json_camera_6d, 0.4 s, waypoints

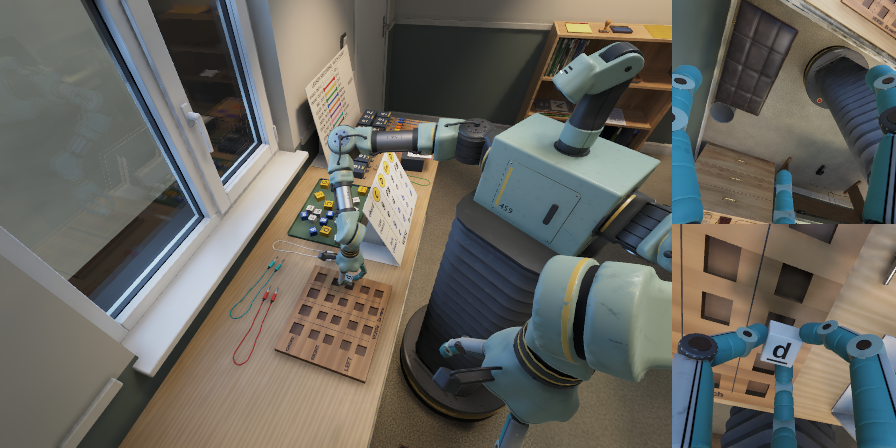R 45 187 1123, 1 67 74, 53 -63 57, 32, tips 0 -24 146, 21 12 146, -20 12 146. L 209 228 412, 6 68 73, -59 -57 58, 142, tips 0 82 147, 71 -41 147, -71 -41 147. Base. Camera 1820, -6 -68 -73
{"right": {"position": [0.045, 0.187, 1.123], "rotation": [-0.848, -0.388, 0.362, 0.530, -0.630, 0.568], "gripper": 0.032, "thumb": [0.000, -0.024, 0.146], "index": [0.021, 0.012, 0.146], "middle": [-0.020, 0.012, 0.146]}, "left": {"position": [0.209, 0.228, 0.412], "rotation": [-0.808, 0.461, -0.367, -0.586, -0.567, 0.578], "gripper": 0.142, "thumb": [0.000, 0.082, 0.147], "index": [0.071, -0.041, 0.147], "middle": [-0.071, -0.041, 0.147]}, "base": [0.000, 0.000, 0.000]}

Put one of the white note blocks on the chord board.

{"right": {"position": [0.049, 0.196, 1.126], "rotation": [-0.847, -0.386, 0.365, 0.531, -0.627, 0.570], "gripper": 0.017, "thumb": [0.000, -0.019, 0.144], "index": [0.014, 0.008, 0.143], "middle": [-0.014, 0.009, 0.144]}, "left": {"position": [0.209, 0.227, 0.413], "rotation": [-0.808, 0.460, -0.367, -0.586, -0.568, 0.578], "gripper": 0.142, "thumb": [0.000, 0.082, 0.147], "index": [0.071, -0.041, 0.147], "middle": [-0.071, -0.041, 0.147]}, "base": [0.000, 0.000, 0.001]}
